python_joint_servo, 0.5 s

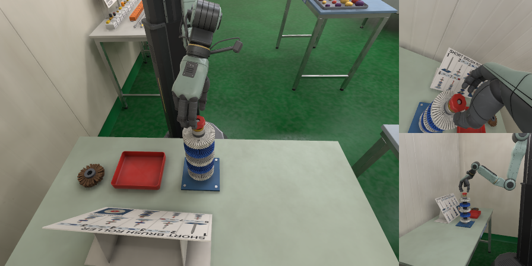R joints 27 5 122 -19 -94 27, 489 -263 357, 1 0 -100, 50 -87 1, 63, tips 19 15 149, 31 97 150, 8 97 150, -13 48 79. Torso joints 822. Base. Camera 867 -500 783, -55 36 -75, 58 81 -4
arm.servo_j([0.465, 0.083, 2.124, -0.339, -1.635, 0.463])
arm.gripper.move(0.063)
arm.move_thumb(0.019, 0.015, 0.149)
arm.move_index(0.031, 0.097, 0.150)
arm.move_middle(0.008, 0.097, 0.150)
arm.move_ring(-0.013, 0.048, 0.079)
torso.move(0.822)
base.move(0.000, 0.000, 0.000)

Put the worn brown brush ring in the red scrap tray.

arm.servo_j([0.690, 0.044, 2.138, -0.196, -1.558, 0.396])
arm.gripper.move(0.102)
arm.move_thumb(0.019, -0.006, 0.149)
arm.move_index(0.031, 0.117, 0.150)
arm.move_middle(0.008, 0.118, 0.150)
